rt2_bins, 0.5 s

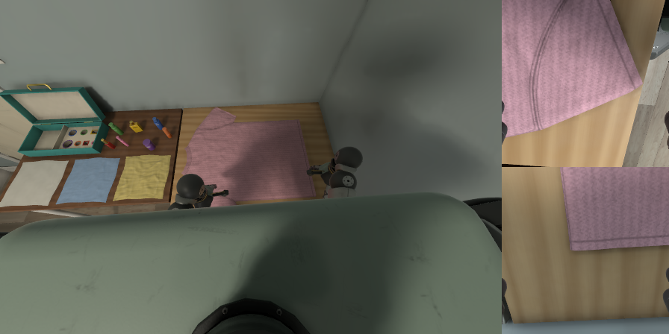R 325 -329 141, -1 0 -100, 100 -1 -1, 126, tips 0 -75 145, 23 74 147, 0 74 147, -23 74 147. L 269 159 145, 0 0 -100, -100 -1 0, 126, tips 0 76 145, 23 -74 147, 0 -74 147, -23 -74 147. Base. Head -4 66. Camera 111 -5 848, 41 -3 -91, -7 -100 0

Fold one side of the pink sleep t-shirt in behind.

0 128 128 124 128 128 128 26 128 136 128 128 120 128 128 120 128 128 120 128 126 128 124 128 128 128 25 128 119 128 128 137 128 128 137 128 128 137 128 128 128 128 128 128
